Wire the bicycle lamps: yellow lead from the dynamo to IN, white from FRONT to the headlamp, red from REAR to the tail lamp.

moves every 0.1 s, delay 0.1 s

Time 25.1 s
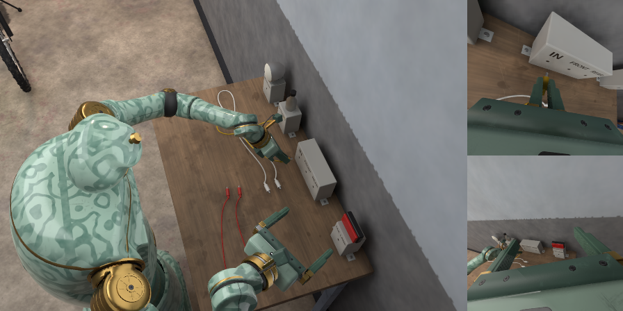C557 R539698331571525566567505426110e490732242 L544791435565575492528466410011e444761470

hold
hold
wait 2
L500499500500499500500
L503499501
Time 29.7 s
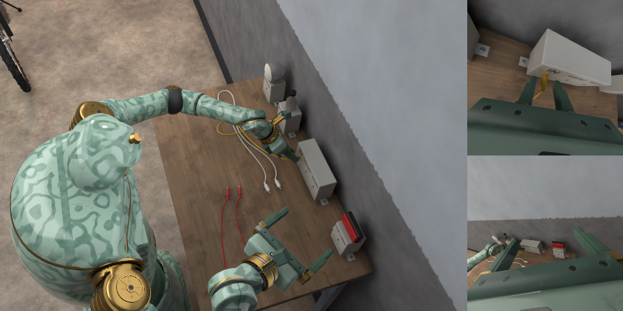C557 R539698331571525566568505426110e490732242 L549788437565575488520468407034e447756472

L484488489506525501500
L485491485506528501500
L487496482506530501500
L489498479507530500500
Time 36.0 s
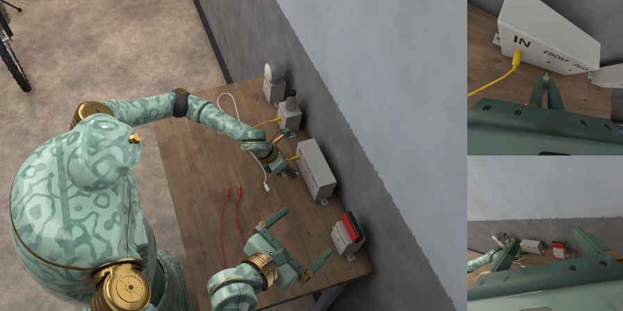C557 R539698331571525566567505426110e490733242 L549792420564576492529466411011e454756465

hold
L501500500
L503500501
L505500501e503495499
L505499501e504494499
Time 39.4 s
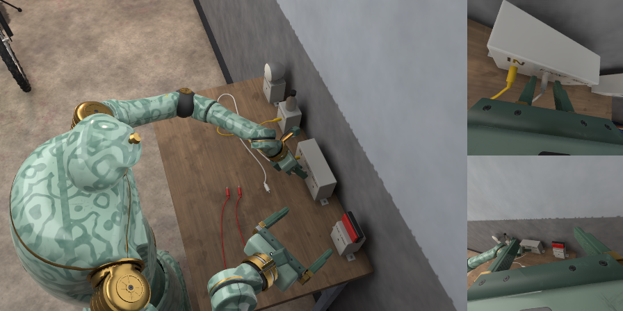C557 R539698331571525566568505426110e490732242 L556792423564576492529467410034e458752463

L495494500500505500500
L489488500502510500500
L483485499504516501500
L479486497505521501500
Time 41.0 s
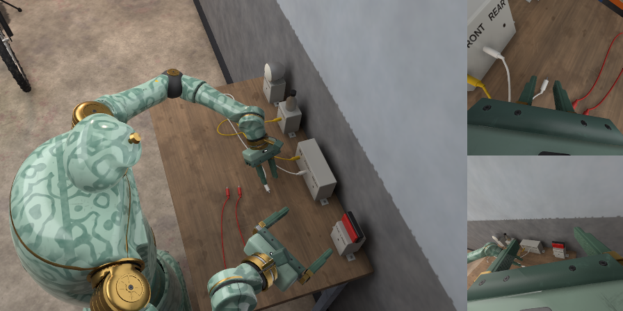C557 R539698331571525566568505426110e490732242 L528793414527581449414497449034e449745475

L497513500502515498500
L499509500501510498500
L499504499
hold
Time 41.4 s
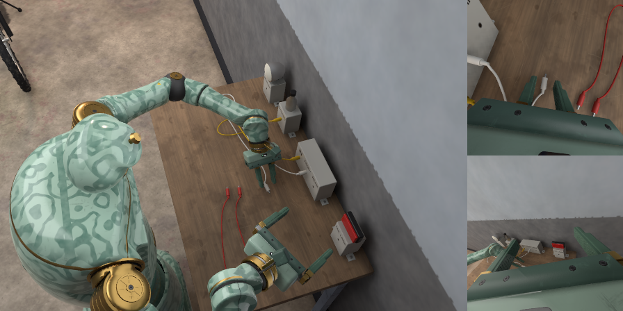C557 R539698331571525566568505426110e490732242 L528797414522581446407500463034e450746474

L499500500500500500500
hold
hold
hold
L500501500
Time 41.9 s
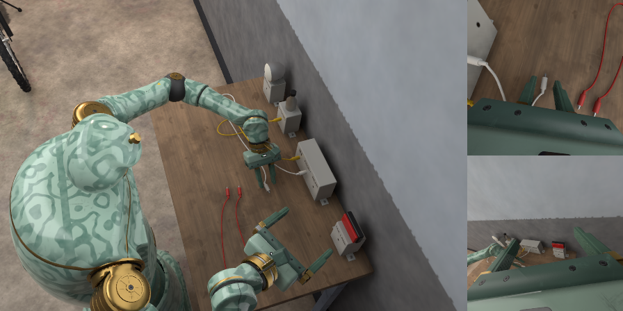C557 R539698331571525566568505426110e490732242 L528798414522581446407500463034e450746474

L500504499
L500506499501500500500
L500506499
L500505499500499500500
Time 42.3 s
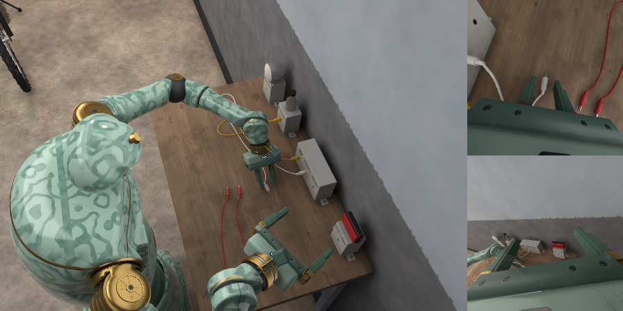C557 R539698331571525566568505426110e490732242 L528800414522582447407500463034e451747473

L500505499500499500500
L500505499
L500505500
L499506500
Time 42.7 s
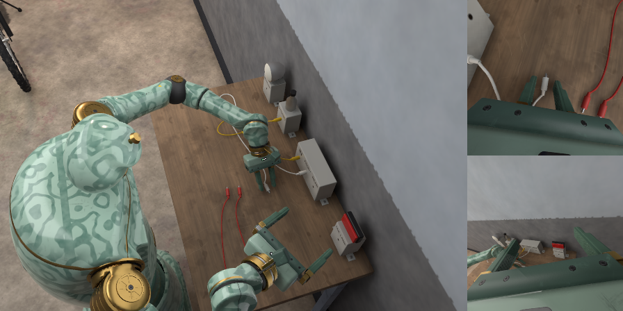C557 R539698331571525566568505426110e490732242 L528802413522582447407500462034e451748473

L499506500
L499505500
L499500500
hold
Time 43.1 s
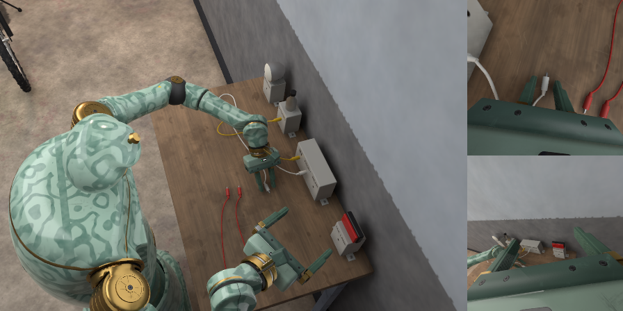C557 R539698331571525566568505426110e490732242 L528803413522582447407500462033e450749472

hold
hold
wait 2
L500499500500500500466
hold
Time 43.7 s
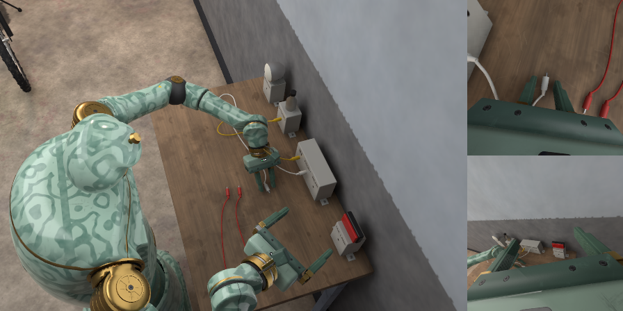C557 R539698331571525566568505426110e490732242 L528803413522582447407500462034e450749473

hold
hold
hold
hold
L500487500500498500500
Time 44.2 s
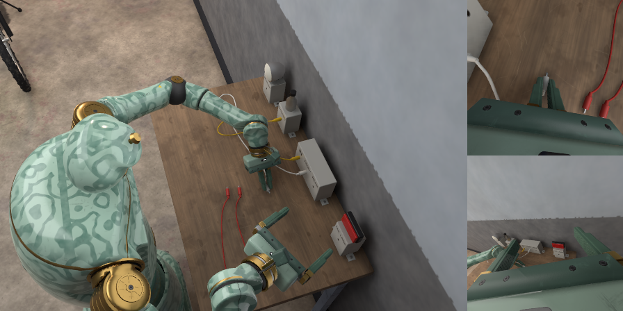C557 R539698331571525566568505426110e490732242 L528803413522582447407500462011e450748473

L500473500500495501500
L500457503499492502500
L499452509499489503500
L498459522498485503500
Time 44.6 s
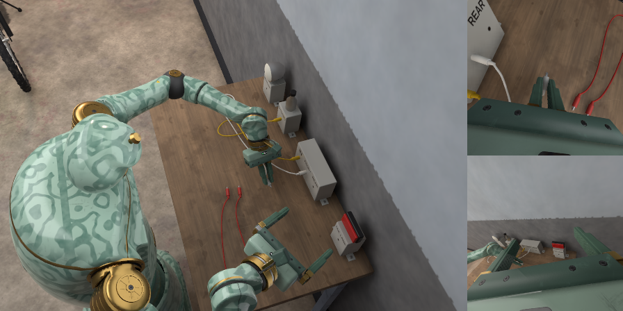C557 R539698331571525566568505426110e490732242 L528788415526582449412498452011e449742476

L495474535498482503500
L493489544497481504500
L492498549497481504500
L492503550497481503500
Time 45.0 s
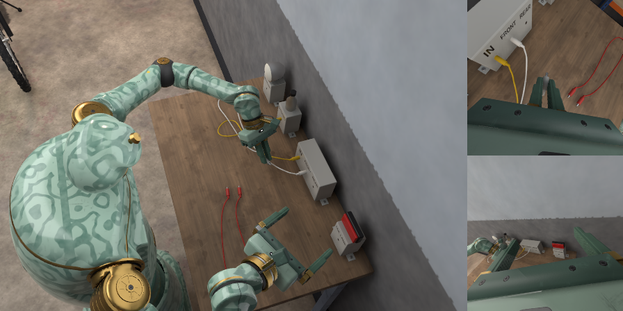C557 R539698331570525566568505426110e490732242 L525781432534582454428491431011e439738484

L492503551497481503500
L492503551497481503500
L492503550497481502500
L492503550496481502500
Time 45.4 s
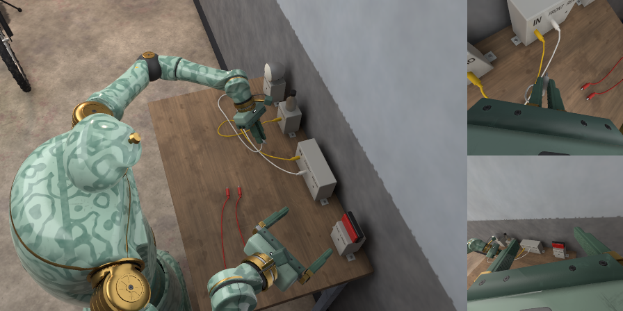C557 R539698331570525566568505426110e490732242 L522783453543581460450485415011e427738489

L492503550496481502500
L492503551496480502500
L492502551497480501500
L492502552497480501500
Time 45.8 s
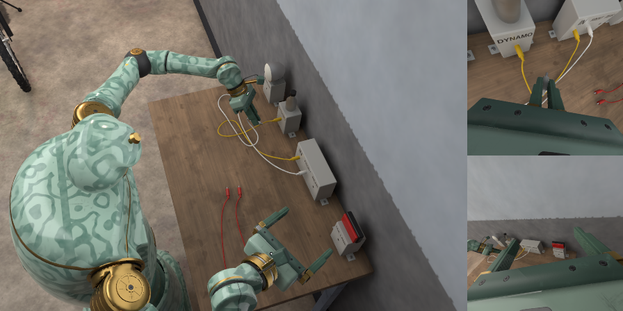C557 R539698331570525566568505426110e490732242 L519784471550580467473479406011e420737491

L492502551496481501500
L491503552496481500500
L492503551496481500500
L494504550496481500500
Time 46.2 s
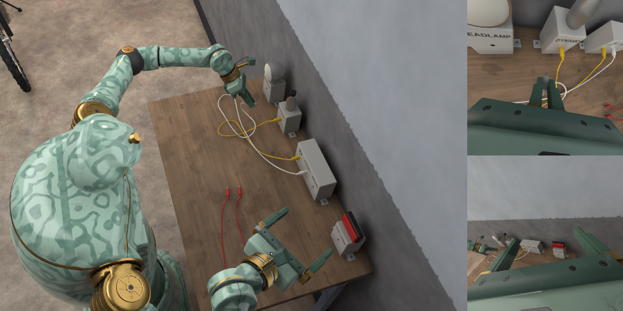C557 R539698331570525566568505426110e490732242 L515785495558579478502472404011e412736493

L498507546496481500500
L505510536497483499500
L510513526498487499500
L512513514499491499500
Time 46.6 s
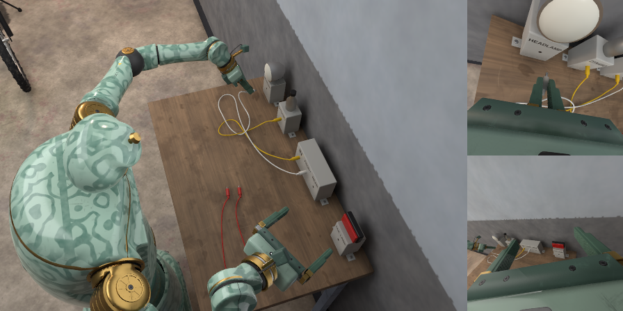C557 R539698331571525566568505426110e490732242 L516789511562577488524466409011e415739492

L510510506500494500500
L506505502
hold
hold
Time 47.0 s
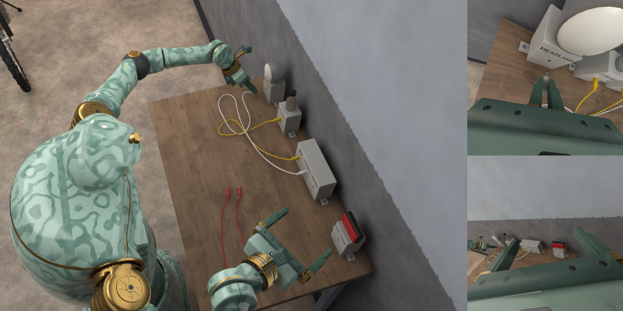C557 R539698331571525566568505426110e490732242 L519792513563577491529466411011e418740491

hold
L501500500
L503500500500500499500
L505499501
L506499501
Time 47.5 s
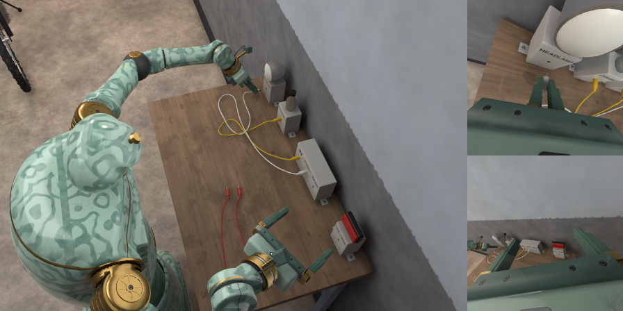C557 R539698331571525566568505426110e490732242 L520792513563577491529466411011e419741491

L506499501500499499500
L506499501501499499500
L505499502
L505499502501500499500
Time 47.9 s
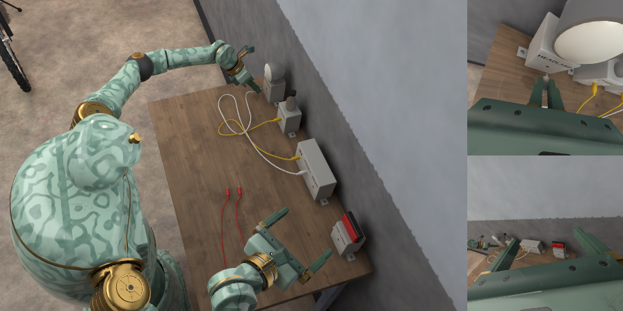C557 R539698331571525566568505426110e490732242 L523792514564576492529466411011e421741490

L506499502500500499500
L506499502
L506499501
L505499501
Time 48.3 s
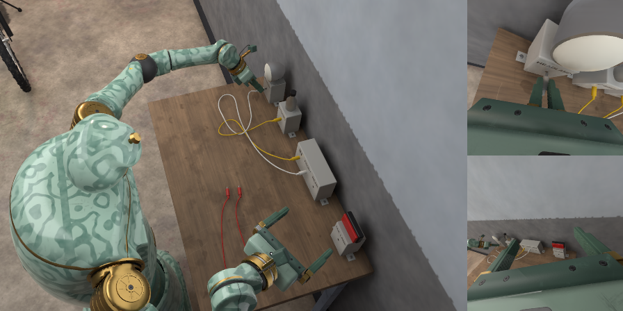C557 R539698331571525566568505426110e490732242 L525792515565576492529466411010e424742489

L505499501
L507499501
L508499502
L509499502
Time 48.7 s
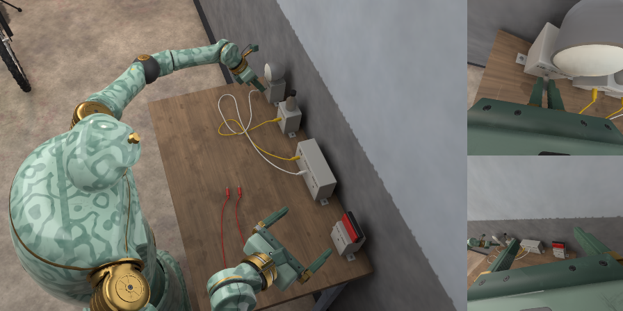C557 R538697331571525566568505426110e490732242 L526792515564576492529466411011e427742488

L510499503
L511499503
L501500500500500500500
L501499500501499499500
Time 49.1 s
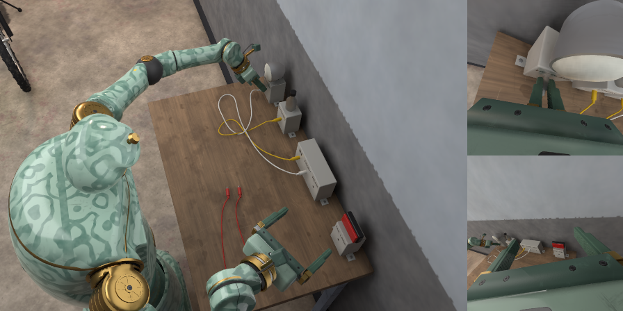C557 R538697331571525566568505426110e490732242 L527792516563577491529466411011e429741488

hold
hold
hold
hold
L501499499500500498500
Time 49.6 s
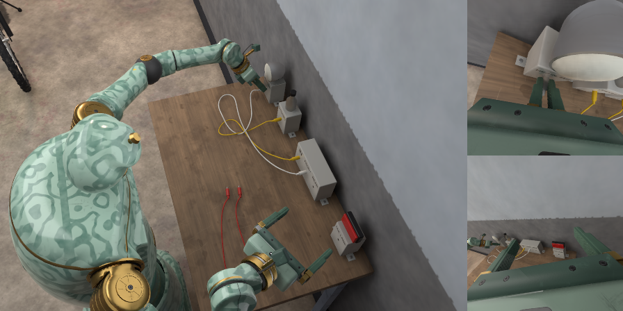C557 R538698331571525566568505426110e490732242 L527792516564577492530466411011e428741488

L499499498
hold
hold
hold
R500506509499498501460 L499499498500501500523
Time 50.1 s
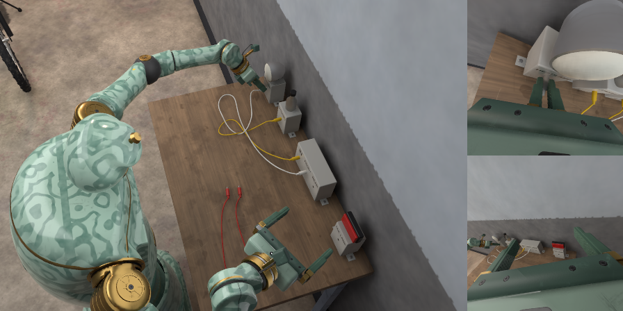C557 R539698331571525566567505426110e490732242 L527792516565576493530466411011e427742488

R502514520498496502460 L498497498
R504523532496493503460 L492491498501504500500
R504528539495492504460 L484483498503508501500
R502530542495491504465 L476475496505513501500
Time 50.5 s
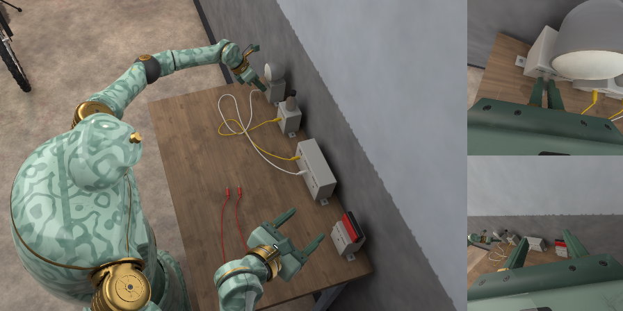C557 R541705341565531570572504431054e498736250 L526791516564576492527468409011e424740490

R500530542495491504500 L472471493506516500500
R501532542495490504500 L473481491506517501500
R503534543494490504500 L477486490507518501500
R501534542494490504500 L478488489507518500500
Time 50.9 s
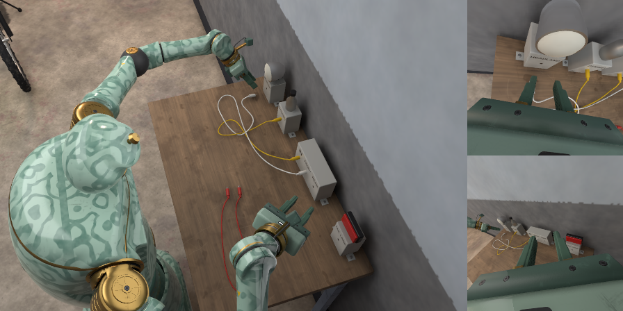C557 R541718359553540575581504441033e506741263 L516782513561578485507477403034e414735493

R497533541494490504500 L478487488507518499500
R495534540494490504500 L478488488507518499500
R494535539493490503500 L479489487506517499500
R492537539492490503500 L479489487506517499500
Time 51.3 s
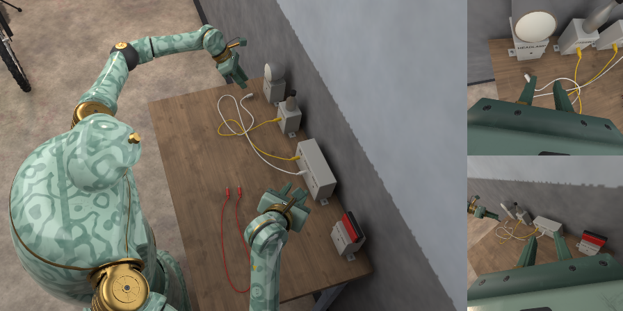C557 R540733377539550578588504453033e511746275 L507777508558579480482488402034e407732494

R488536537492489503500 L479489488506517498500
R484537535493489503500 L482489490506515498500
R482538533493489502500 L485492491504512498500
R479538531492489502500 L490494494503509499500
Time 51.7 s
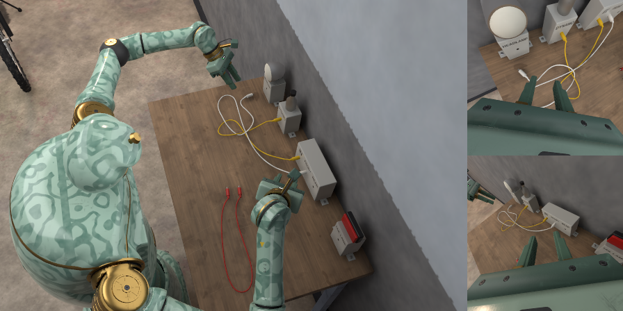C557 R535749392525560576594502467033e513749287 L500773503555580475461497408034e400729495

R476538529491488502500 L493496496502506499500
R472538527491488501500
R471538524492489501500
R468538522492489501500
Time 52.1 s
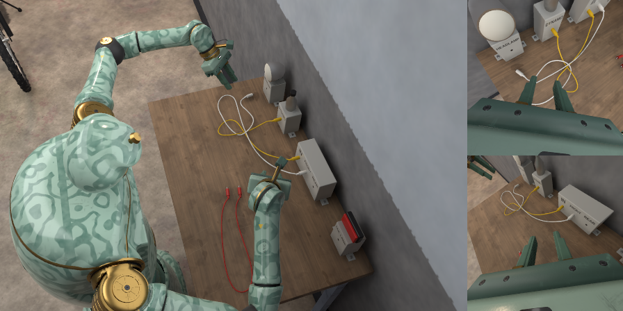C557 R524765404511569571599501484033e513752298 L497772502554580473455500411034e399729495

R466538521492489501500
R466538518492489500500
R468538513492489499500
R472535507493491499500
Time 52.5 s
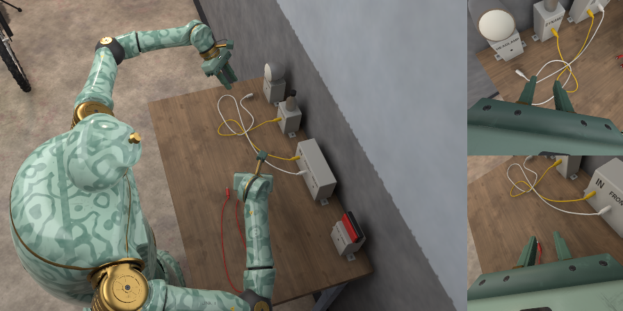C557 R511781412500577564600501499033e511756308 L497772502554580473455500411034e399729495

R480529501495494500500
R487520497497496500500
R492513496
R496507497499499500500
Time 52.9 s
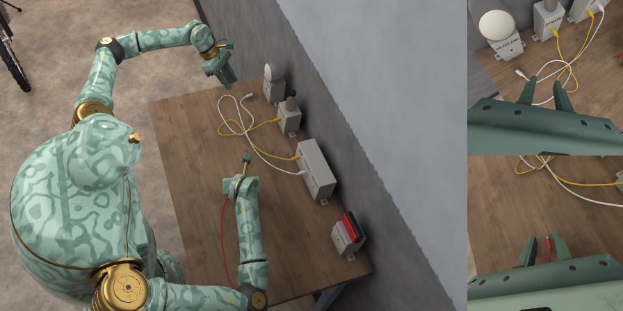C557 R504792413496581558600500507033e510758309 L497772502554580473455500411034e399729495

hold
hold
hold
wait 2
R499498500e498503500
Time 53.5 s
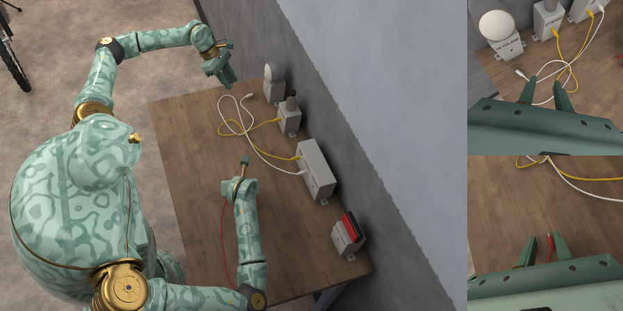C557 R503794412495582557600500508033e509759309 L497772502554580473455500411034e399729495

hold
hold
hold
R500501499
R500502499
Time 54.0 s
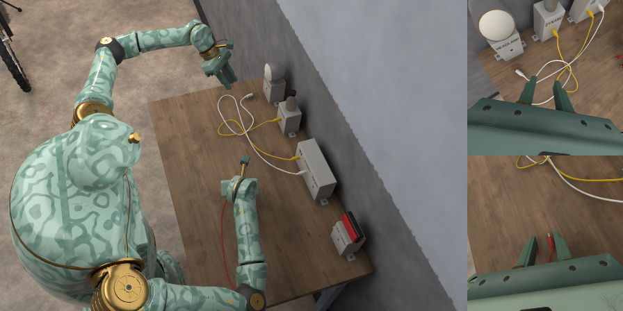C557 R503793412495582558600500508033e509760309 L497772502554580473455500411034e399729495

R501504499
R501505499
R501506498
R501505498
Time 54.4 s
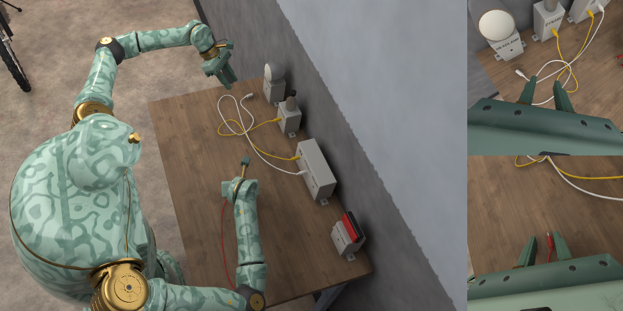C557 R503795412495582557600500508033e508761309 L497772502554580473455500411034e399729495

R502505498
R502505499500499500500
R502505499
R501505499
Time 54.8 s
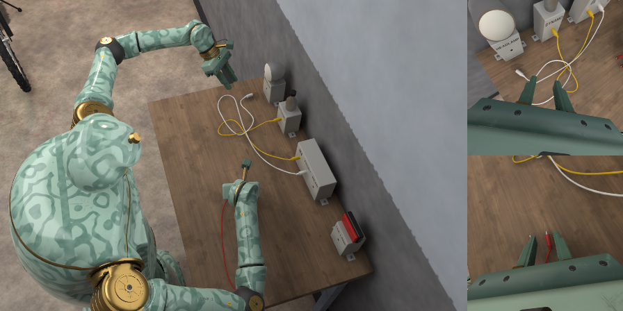C557 R504797411495582557600500509033e508762308 L497772502554580473455500411034e399729495

R501505498
R501505498
R501505499
R500506500
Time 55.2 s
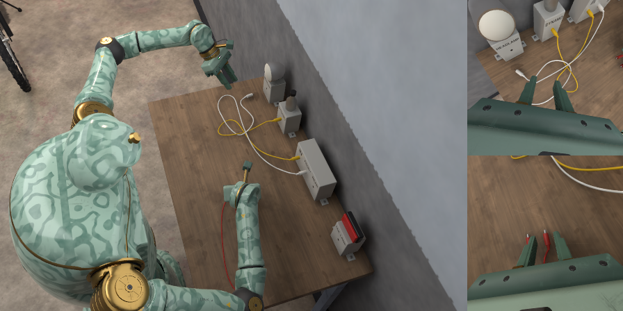C557 R505800411495582557600500509033e507763307 L497772502554580473455500411034e399729495

R500506500
R500505499
R500505499
R500505500
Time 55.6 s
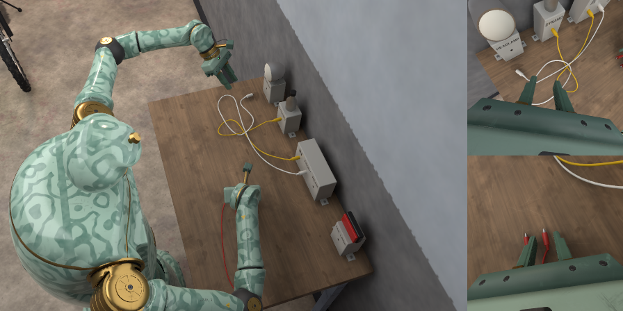C557 R505802411495582557600500509033e507764307 L497772502554580473455500411034e399729495

R500506500
R499506500
R499506499
R500499500
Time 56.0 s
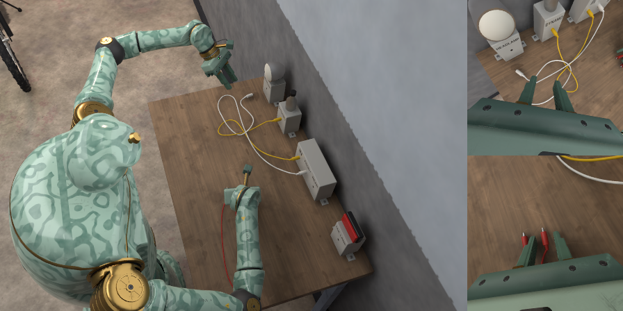C557 R505804411495582558600500509033e506765307 L497771502554580473455500411034e399728495

R499499500
hold
R499500499
hold
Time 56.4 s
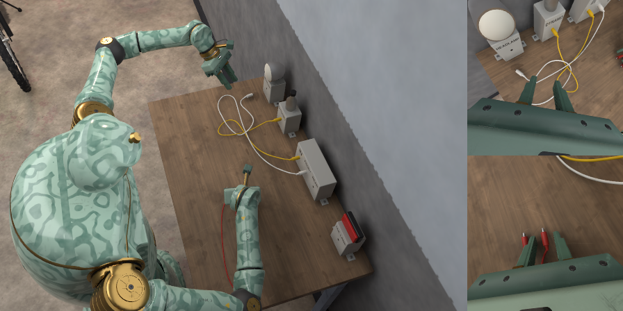C557 R505804411495582557600500509033e506765307 L497772502554580473455500411034e399729495

hold
R500499500500500500467
hold
R499499500
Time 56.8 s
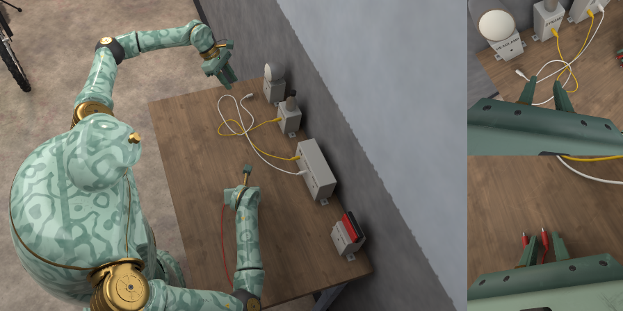C557 R505804411495582557600500509011e506764307 L497772502554580473455500411034e399729495

hold
hold
hold
R500491500500503501500
R501481499500507502500
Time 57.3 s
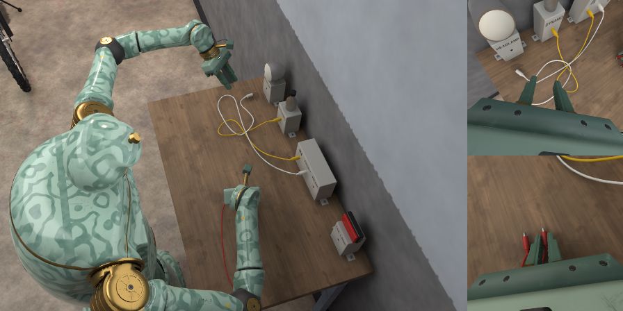C557 R505804411495582557600500509011e506764307 L497772502554580473455500411034e399729495

R505472499500512504500
R510468498501517506500
R518472497501522508500
R526480495502525509500
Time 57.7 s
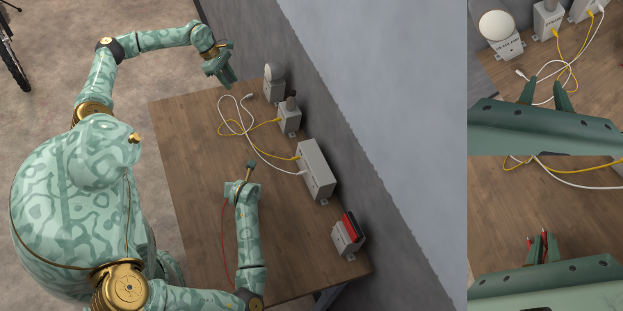C557 R508792410501581559599507489011e509761307 L497772502554580473455500411034e399728495

R532488494503527509500
R535494493504527509500
R537497493504527509500e500501495
R537499493505527508500e501498495
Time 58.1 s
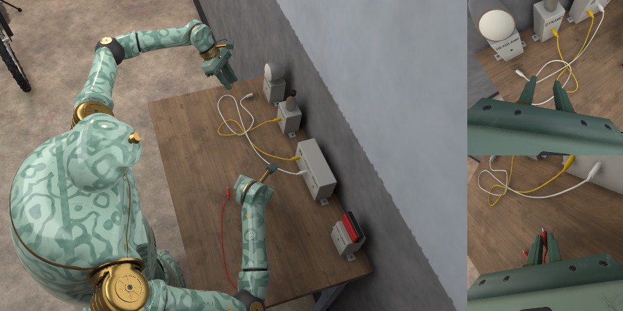C557 R521788408512579560586522454011e508762305 L497772502554580473455500411034e399729495

R538498493506528507500e503495495
R538499493507528506500e503494495
R537502495508527506500e504493497
R537505497508526505500e503494500
